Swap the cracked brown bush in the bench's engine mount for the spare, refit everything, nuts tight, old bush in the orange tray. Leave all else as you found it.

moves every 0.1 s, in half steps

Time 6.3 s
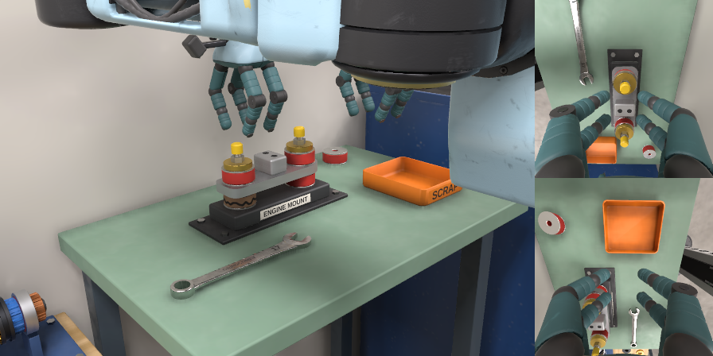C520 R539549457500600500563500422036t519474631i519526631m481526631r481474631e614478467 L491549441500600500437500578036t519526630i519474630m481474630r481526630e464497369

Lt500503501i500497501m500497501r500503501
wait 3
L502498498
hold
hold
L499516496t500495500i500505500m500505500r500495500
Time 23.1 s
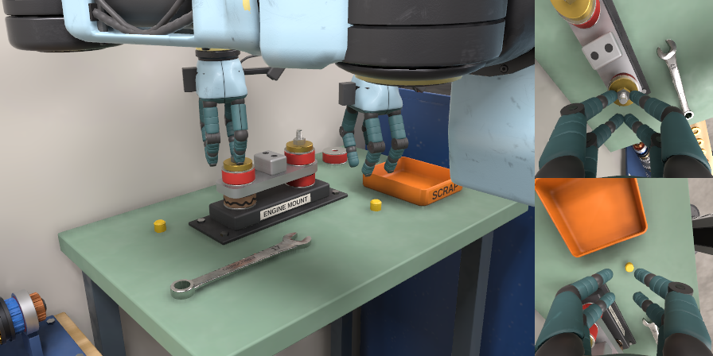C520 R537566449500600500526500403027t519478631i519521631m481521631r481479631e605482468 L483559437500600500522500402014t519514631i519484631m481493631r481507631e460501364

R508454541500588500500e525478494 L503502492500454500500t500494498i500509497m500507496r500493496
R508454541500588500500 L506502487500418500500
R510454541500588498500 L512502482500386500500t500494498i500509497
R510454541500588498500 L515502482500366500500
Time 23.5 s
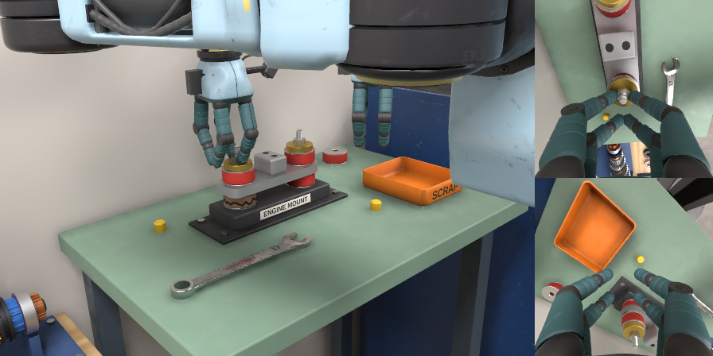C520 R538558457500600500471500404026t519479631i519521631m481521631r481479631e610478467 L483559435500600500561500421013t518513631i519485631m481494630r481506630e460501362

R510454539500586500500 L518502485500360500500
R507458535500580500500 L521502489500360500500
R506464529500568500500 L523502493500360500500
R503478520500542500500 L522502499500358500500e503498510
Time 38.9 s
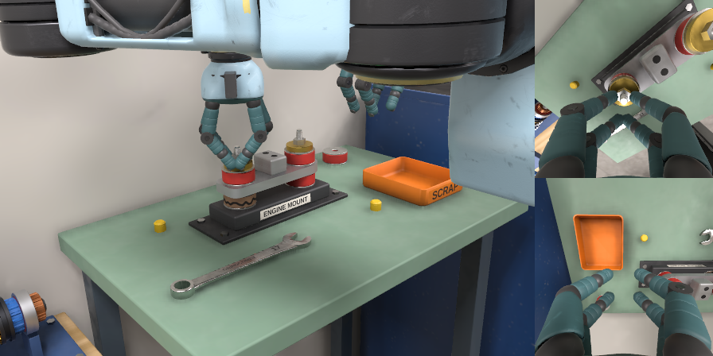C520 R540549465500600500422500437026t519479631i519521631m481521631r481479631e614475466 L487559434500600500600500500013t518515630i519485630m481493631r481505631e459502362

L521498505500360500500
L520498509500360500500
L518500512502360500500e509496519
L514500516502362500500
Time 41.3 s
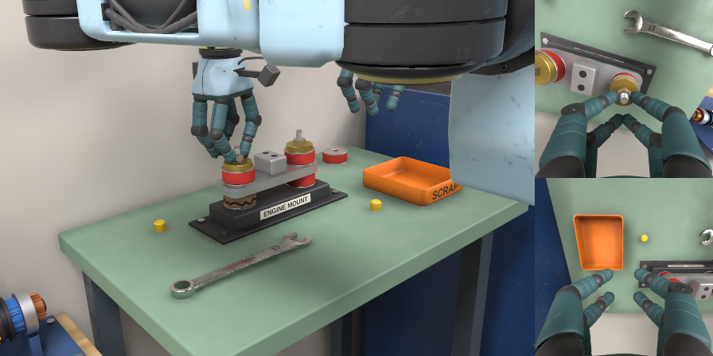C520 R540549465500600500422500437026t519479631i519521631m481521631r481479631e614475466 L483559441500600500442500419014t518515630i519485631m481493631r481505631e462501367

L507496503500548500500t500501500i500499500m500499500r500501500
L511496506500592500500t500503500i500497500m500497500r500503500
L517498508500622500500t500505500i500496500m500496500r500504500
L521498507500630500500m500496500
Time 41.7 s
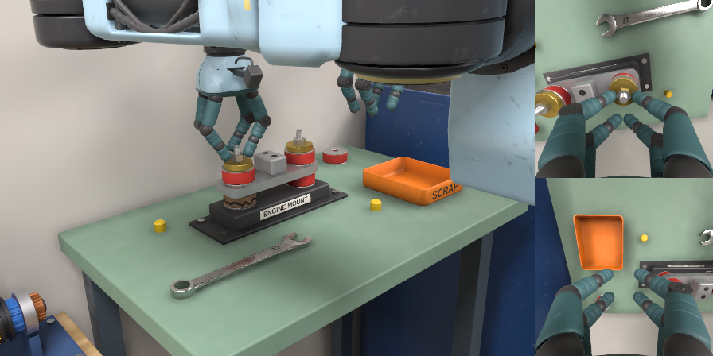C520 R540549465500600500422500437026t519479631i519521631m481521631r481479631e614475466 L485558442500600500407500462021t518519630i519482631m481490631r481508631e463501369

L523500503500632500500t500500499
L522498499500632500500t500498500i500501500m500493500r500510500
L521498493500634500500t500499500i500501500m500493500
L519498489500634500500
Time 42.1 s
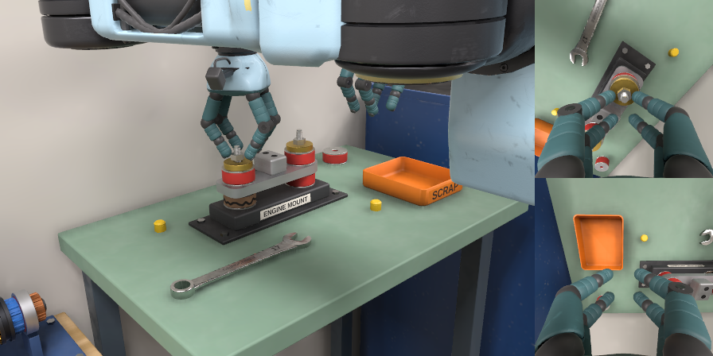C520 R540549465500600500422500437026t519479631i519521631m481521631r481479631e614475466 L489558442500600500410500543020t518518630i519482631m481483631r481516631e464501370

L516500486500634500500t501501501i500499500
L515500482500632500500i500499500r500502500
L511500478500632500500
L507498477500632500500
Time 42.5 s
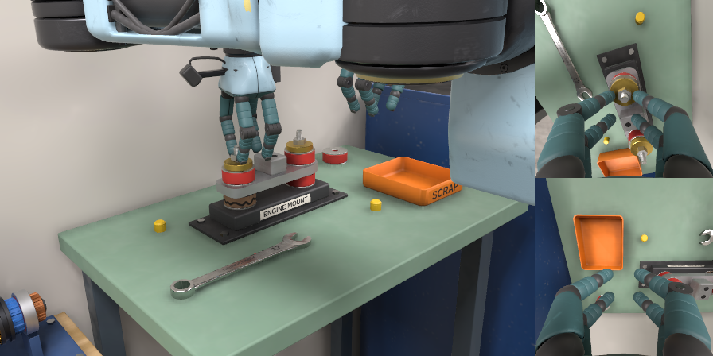C520 R540549465500600500422500437026t519479631i519521631m481521631r481479631e614475466 L492558439500600500471500596022t519519631i519481631m481481631r481519631e464502369

L503498477500634500500
L499498476500634500500
L495500477500634500500
L489500479500632500500
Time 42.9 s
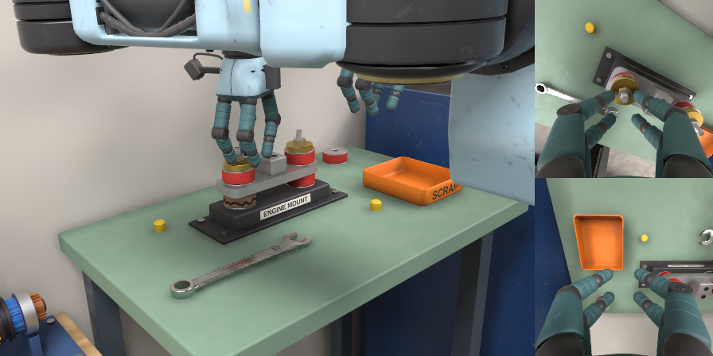C520 R540549465500600500422500437026t519479631i519521631m481521631r481479631e614475466 L491558436500600500552500586022t519519631i519481631m481481631r481519631e461502365

L485498482500632500500
L484498486500632500500
L482498488498634500500
L481500493498634500500e495496493
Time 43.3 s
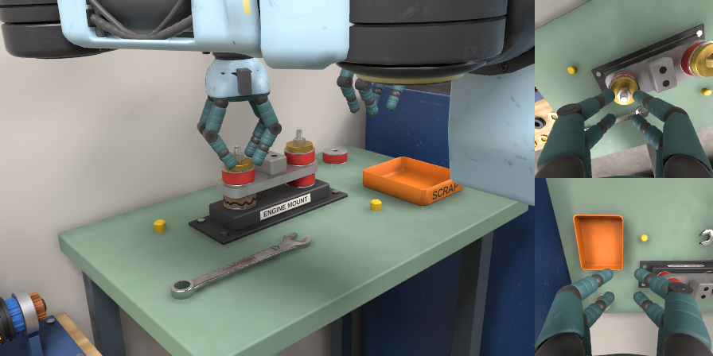C520 R540549465500600500422500437026t519479631i519521631m481521631r481479631e614475466 L488558434500600500598500519022t519519631i519481631m481481631r481519631e460502363

L479500497500634500500e495496495
L480498503500632500500e500496498
L481498507500632500500e503498504
L483498511500632500500
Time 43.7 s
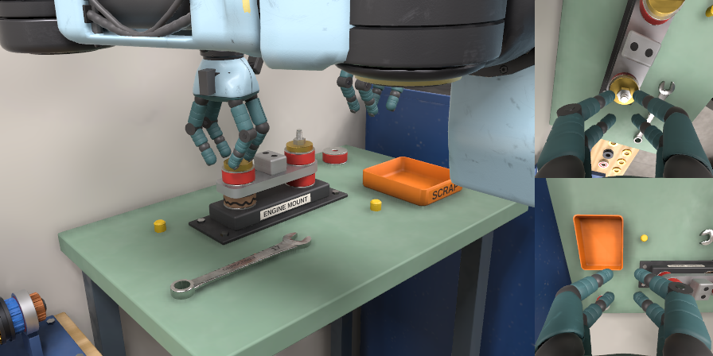C520 R540549465500600500422500437026t519479631i519521631m481521631r481479631e614475466 L484558434500600500581500441022t519519631i519481631m481481631r481519631e459501362

L488500512500634500500
L490500514500626500500
L495500509500588500500
L499498504
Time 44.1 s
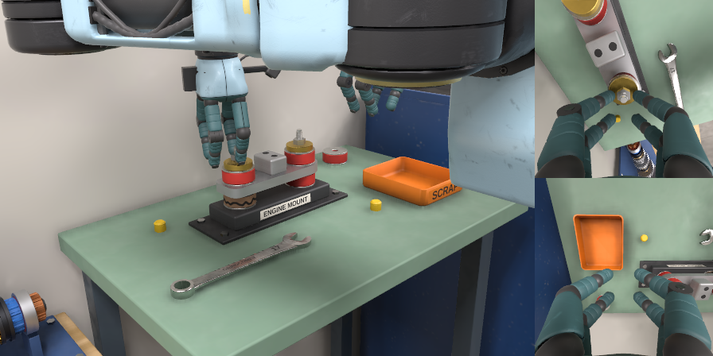C520 R540549465500600500422500437026t519479631i519521631m481521631r481479631e614475466 L482558437500600500529500404022t519519631i519481631m481481631r481519631e460501363

L500498500
hold
hold
L501500496500486500500t500495500i500504500m500505500r500495500
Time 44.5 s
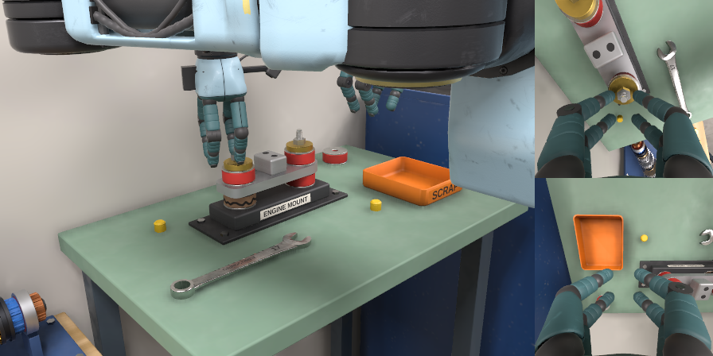C520 R540549465500600500422500437026t519479631i519521631m481521631r481479631e614475466 L482558437500600500524500403022t519519631i519481631m481481631r481519631e460501364

L503500493500474500500
L503500493500474500500t500495500i500504500r500495500
L501500496502484502500i500504500m500505500r500495500
Lt499500500i500499500m500505500r500495500
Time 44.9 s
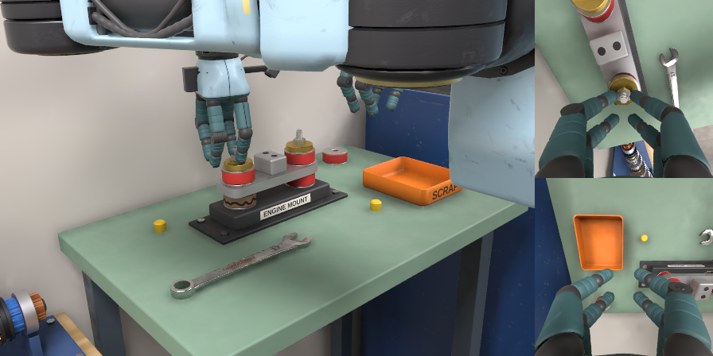C520 R540549465500600500422500437026t519479631i519521631m481521631r481479631e614475466 L483558436500600500537500407015t519515632i519484631m481487631r481513631e460502363

L500500498500496500500i500499500m500505500r500495500
L500502498500496500500m500505500r500495500
L502502498500496500500m500505500r500495500
L501500496500496500500m500505500r500495500
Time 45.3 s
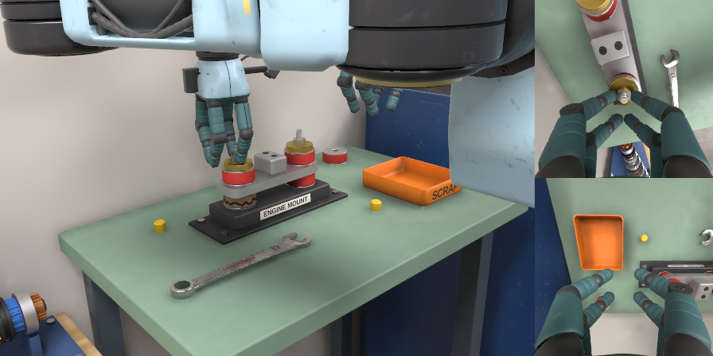C520 R540549465500600500422500437026t519479631i519521631m481521631r481479631e614475466 L483559436500600500539500408016t518516632i519483631m481492631r481507631e460502363

L501500496500492500500t501497499i500502499m500501499r500498499
L503500493500476500500t501494498i500507498m500505497r500494497
L505500491500454500500t500493498i500509497m500507496r500493496
L508500489500418500500t500494498
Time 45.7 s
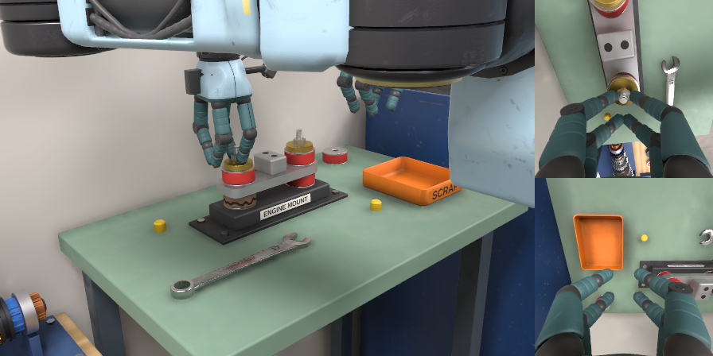C520 R540549465500600500422500437026t519479631i519521631m481521631r481479631e614475466 L483559435500600500556500417013t518514631i519485631m481493630r481506631e460502363

L514500486500388500500r500493497
L518500487502368500500
L521500491502362500500
L521498495500360500500
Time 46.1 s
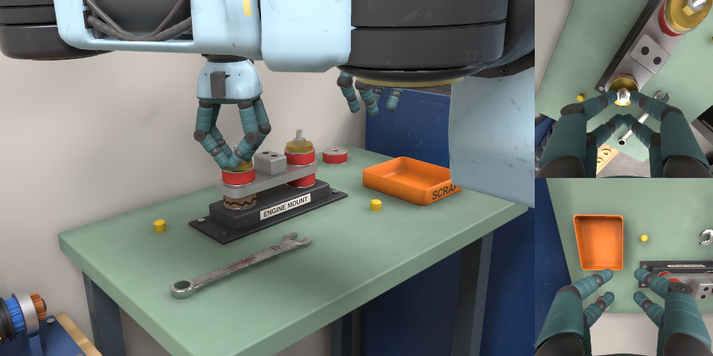C520 R540549465500600500422500437026t519479631i519521631m481521631r481479631e614475466 L486559434500600500598500483013t518514631i519485631m481493630r481506630e459502362

L522498499500360500500e506494511
L521498503500360500500
L519498507500360500500
L518498512500360500500
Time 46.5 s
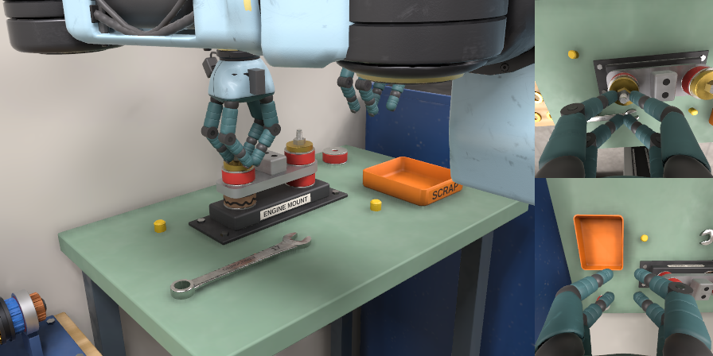C520 R540549465500600500422500437026t519479631i519521631m481521631r481479631e614475466 L490559435500600500577500564013t518514631i519485631m481493630r481506630e460501364

L514498514502358500500
L509498517502358500500
L505498520502360500500
L501498520500360500500
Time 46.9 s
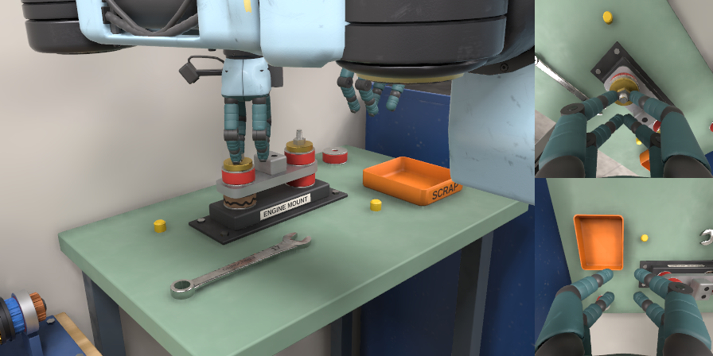C520 R540549465500600500422500437026t519479631i519521631m481521631r481479631e614475466 L492559438500600500499500600013t518514631i519485631m481493630r481506630e462502367

L497498519500360500500
L490498518500360500500
L486498514502360500500e505496509
L483498511502360500500e505494507
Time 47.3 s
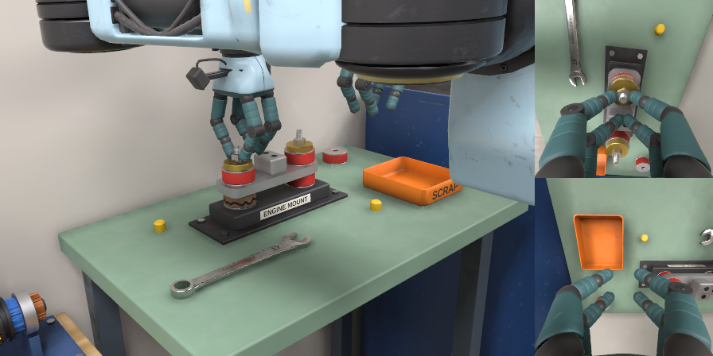C520 R540549465500600500422500437026t519479631i519521631m481521631r481479631e614475466 L490559442500600500423500563013t518514631i519485631m481493630r481506630e464502369

L481498507500360500500
L480498503500360500500
L482498499500368500500
L487494496500408500500
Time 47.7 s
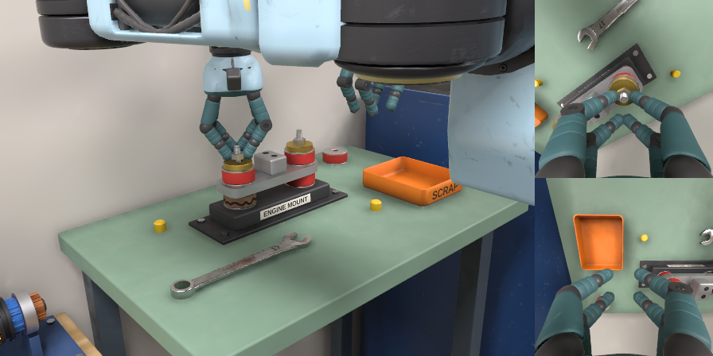C520 R540549465500600500422500437026t519479631i519521631m481521631r481479631e614475466 L486558443500600500401500485013t518514631i519485631m481493630r481506630e464501370

L493490497500454500500
L499482496
L502476498
L502470498
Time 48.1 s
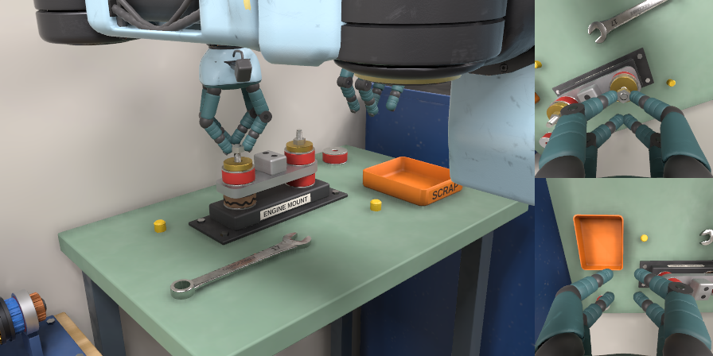C520 R540549465500600500422500437026t519479631i519521631m481521631r481479631e614475466 L486555443500600500404500473013t519514631i519485631m481493630r481506630e464500369

L502466498
L502468498
L502474498
L500484498
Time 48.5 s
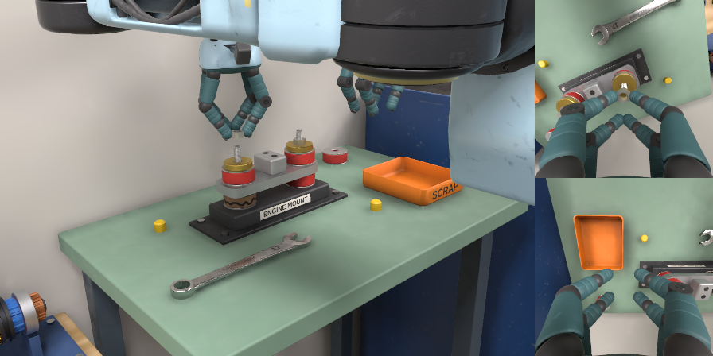C520 R540549465500600500422500437026t519479631i519521631m481521631r481479631e614475466 L486550443500600500404500473013t519514631i519485631m481493630r481506630e464498369

hold
hold
L501498496
hold
hold
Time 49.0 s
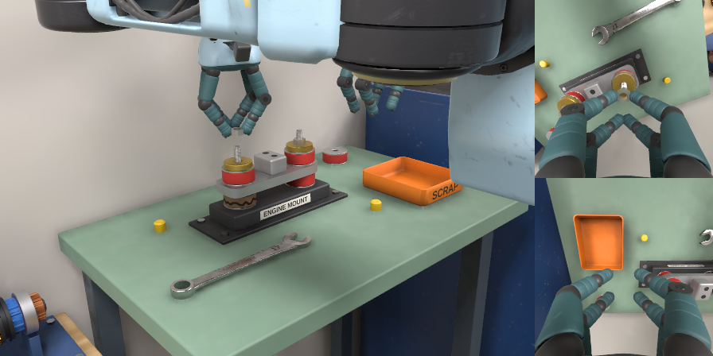C520 R540549465500600500422500437026t519479631i519521631m481521631r481479631e614475466 L486550443500600500404500473013t519514631i519485631m481493630r481506630e464498369

R473496494m500499499r500502499 L481498481500494500500
R440496491t500503499i500495499m500493498r500507498 L458498464500486500500
R405494486t500499501i500500501m500499500r500501500 L433500443502478500500
R386492482t500502500i500496499m500495499r500505499 L419504433502472500500
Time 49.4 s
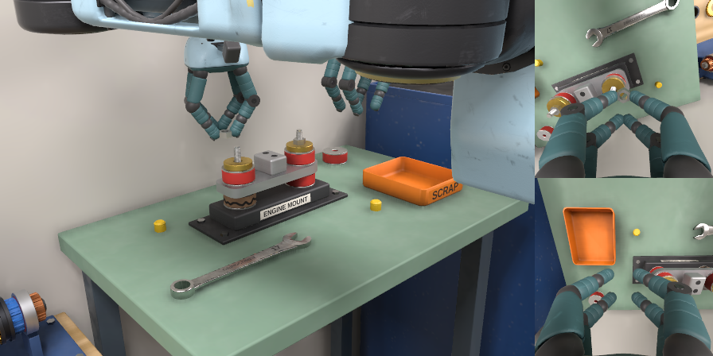C520 R531549464500600500422500437023t519480630i519519630m481518630r481482630e605474465 L480549438500600500406500467013t519514631i519485631m481493630r481506630e460498363

R380492479t500499501i500501501m500502501r500498501 L419524431500472500500
R386498480t500501500 L430550435498474500500
R413520486 L451578455498482500500
R444542492 L472596474500490500500
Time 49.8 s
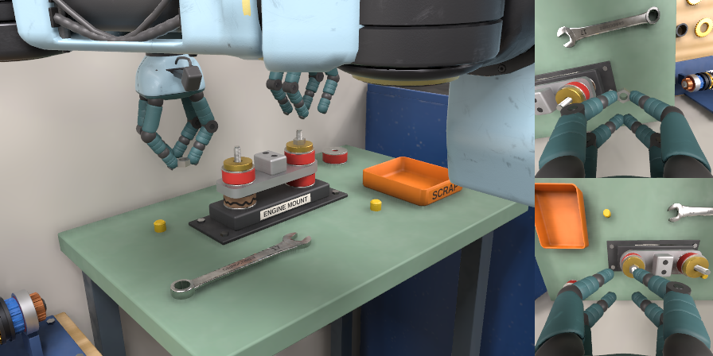C520 R511549461501600500422500437024t519480631i519520631m481519631r481481631e586477462 L466557427500600501412500452013t519514631i519485631m481493630r481506630e454501351

R473554496r500499500 L488600486500494500500
R492552499 L497594492
R500532500 L499580496
R502514500 L500566498
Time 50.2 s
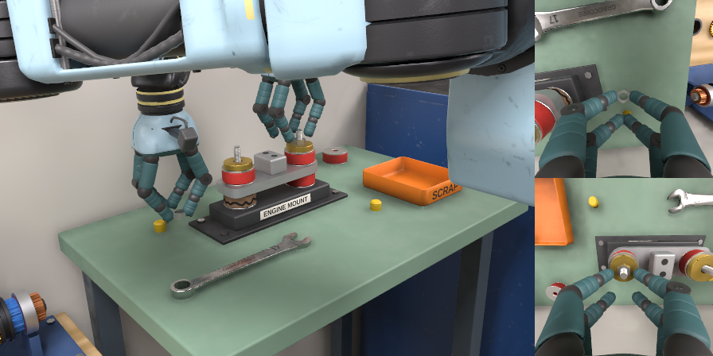C520 R507558461500600500422500437024t519480631i519520631m481519631r481480631e581481461 L464575425500600500414500450013t519514631i519485631m481493630r481506630e454509350

L502552498
L502540498
hold
L502508500
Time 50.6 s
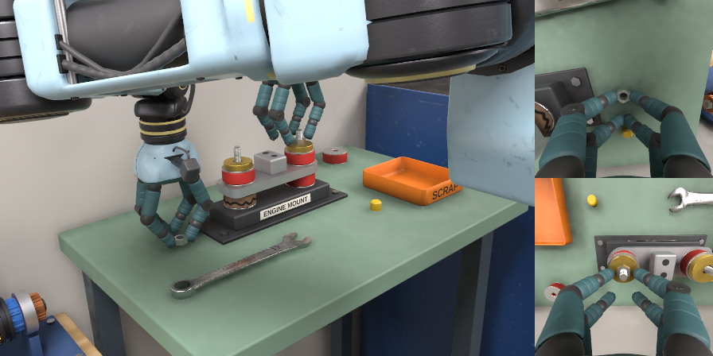C520 R507558461500600500422500437024t519480631i519520631m481519631r481480631e581481461 L464583425500600500413500450013t519514631i519485631m481493630r481506630e455512350

hold
hold
hold
hold
R502500500500498500500t500505500i500494500m500495500r500505500 L502502500t500496499i500506498m500505498r500495498
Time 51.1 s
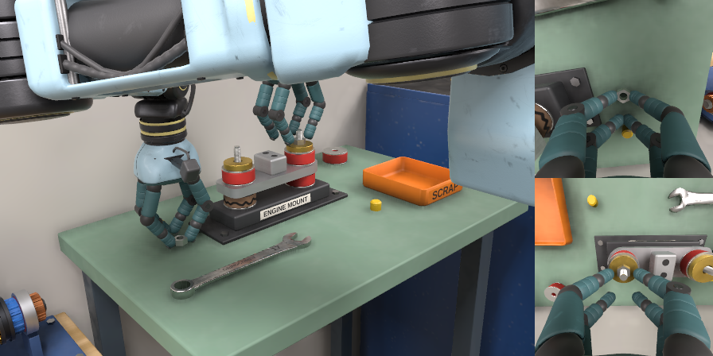C520 R507558461500600500423500437024t519480631i519520631m481519631r481480631e581481461 L464583425500600500413500450013t519514631i519485631m481493630r481506630e455512350

Lt500499499i500502499m500502499r500498499
R502500500500496500500t500505500i500494500m500495500r500505500 Lt500501500i500499500m500499500r500501500
R502502498t500505500i500494500m500495500r500505500 L502498498t500503500i500497500m500497500r500503500
R502502498500496500500t500505500i500499500m500495500r500505500 L502478498t500505500i500495500m500495500r500505500
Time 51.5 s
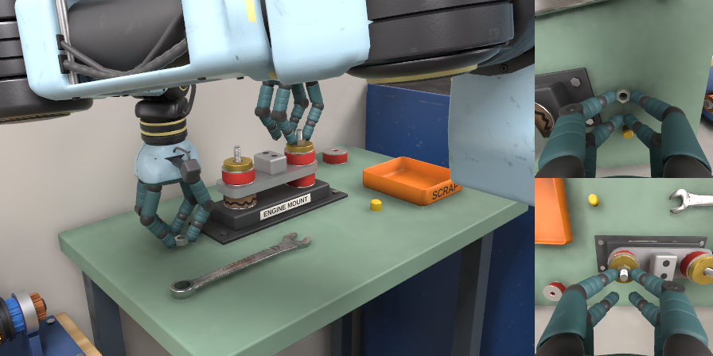C520 R507558461500600500424500435013t519486631i519515632m481514631r481486631e581482461 L464583425500600500413500450017t519515631i519483631m481491630r481507631e455512350

R502502498500496500500t500500499m500495500r500505500 L504452497500504500500t500518500i500482500m500480500r500522500e496474499
R502502498500496500500t500499500m500495500r500505500 L511428490500524500500t500527500i500473500m500469500r500532500
R502502498500496500500m500495500r500505500 L520420483500546500500t500521500i500480500m500472500r500529500
Rm500495500r500505500 L528428474500566500500m500482500
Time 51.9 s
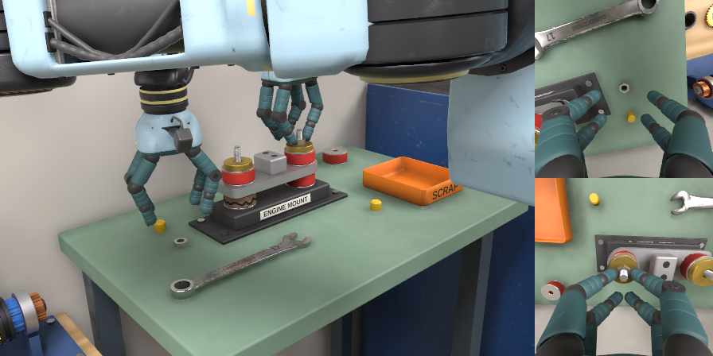C520 R507559461500600500425500433015t519484631i519515632m481508631r481492631e581482461 L466571423500600501406500466063t519540631i519461631m481464631r481536631e454507348

R502502498502492500500t500501499i500498499m500499499r500501499 L532440471498576500500t500503500i500497500
R501502496502476500500t500505498i500493497m500496497r500505497 L534448469498582500500
R499502494500454500500t500507497i500490496m500493496r500507496 L534452469498584500500m500498500
R496502488500418500500t500506498i500491497 L534450469500584500500
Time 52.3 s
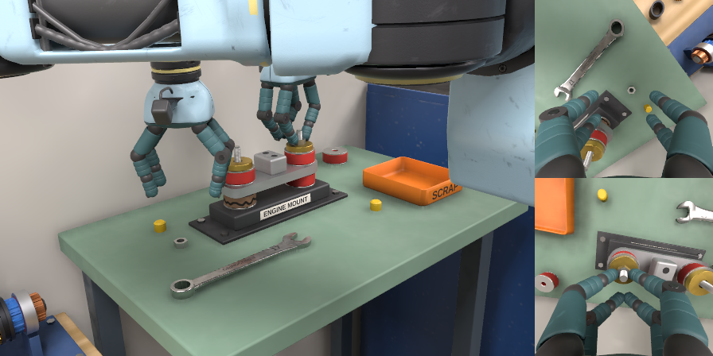C520 R506559460500600500439500421012t519485631i519514631m481506630r481494630e580482461 L472561418500600501401500516066t519541631i519459631m481460631r481541631e452503344

R495502482500388500500 L536452468498582500500
R497502478500368502500e494512501 L536452468498582500500
R501502478500360502500 L534454471498580500500
R507502477500358500500 L528458474498570500500
